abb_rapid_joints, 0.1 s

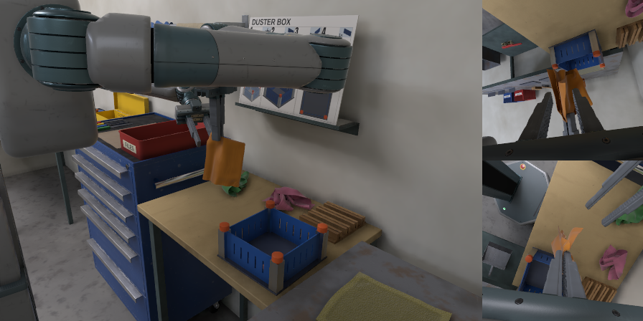R joints 86 22 -83 123 89 -97 -11, 453 -36 1143, 0 0 -100, 93 37 0, 3. L joints 60 53 -79 110 -49 49 -76, 477 75 1094, -21 -88 -42, 97 -24 0, 38. Torso joints 878. Base. Camera -32 -847 1428, 54 77 -36, 82 -57 1
T_ROB_R: MoveAbsJ [85.7,22.2,-83.3,123.2,89.2,-96.6,-11.2], vmax, fine, tool0;
T_ROB_R: g_MoveTo 3.1;
T_ROB_L: MoveAbsJ [59.7,52.9,-79.0,110.0,-49.2,48.6,-76.2], vmax, fine, tool0;
T_ROB_L: g_MoveTo 38.5;
Set_torso [877.6];
Set_base [0.0,0.0,0.0];

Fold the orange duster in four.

T_ROB_R: MoveAbsJ [85.8,22.1,-83.3,123.3,89.2,-96.6,-11.1], vmax, fine, tool0;
T_ROB_R: g_MoveTo 5.5;
T_ROB_L: MoveAbsJ [61.0,47.0,-78.4,102.0,-46.6,60.0,-82.2], vmax, fine, tool0;
Set_base [-0.2,0.1,0.0];
